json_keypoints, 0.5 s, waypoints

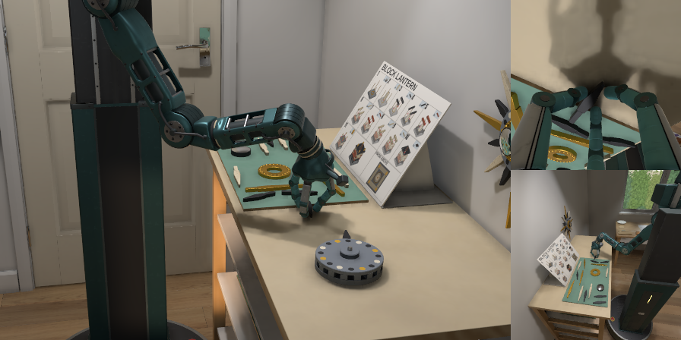R 273 435 18, -15 -3 -99, 2 -100 2, 29, tips 0 -23 152, 19 11 152, -20 11 152. Base. Camera 1723 -14 742, -90 20 -39, 20 98 2
{"arm": {"points": [290.7, 437.7, 136.7, 272.6, 459.0, 17.5, 273.5, 410.2, 18.6], "thumb": [0.0, -22.7, 152.3], "index": [19.5, 11.2, 152.3], "middle": [-19.9, 11.5, 152.4]}, "base": [0.0, 0.0, 0.000]}

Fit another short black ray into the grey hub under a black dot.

{"arm": {"points": [290.8, 437.6, 136.5, 272.8, 453.7, 17.4, 273.5, 415.5, 18.3], "thumb": [0.0, -20.2, 152.5], "index": [12.9, 7.8, 152.4], "middle": [-16.5, 10.1, 152.6]}, "base": [0.2, 0.0, 0.000]}
